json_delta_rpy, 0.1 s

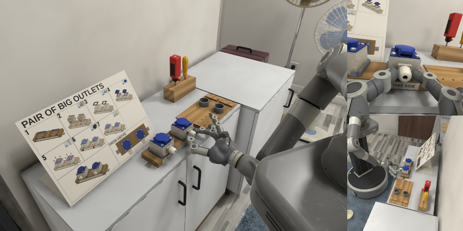R 577 74 51, 91 42 0, 42 -90 9, 21, tips 0 -24 176, 30 109 169, 0 20 179, -30 107 170. Base. Camera -88 411 674, 76 -29 -58, -36 -93 -1

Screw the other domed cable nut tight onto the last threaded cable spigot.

{"arm": {"position": {"x": -0.5, "y": -0.7, "z": 0.3}, "rotation": {"roll": -8.0, "pitch": -4.1, "yaw": 0.9}, "grip": 0.17, "thumb": {"thumb_x": 0.0, "thumb_y": -1.2, "thumb_z": 0.1}, "middle": {"middle_x": 0.0, "middle_y": 0.9, "middle_z": 0.2}}}
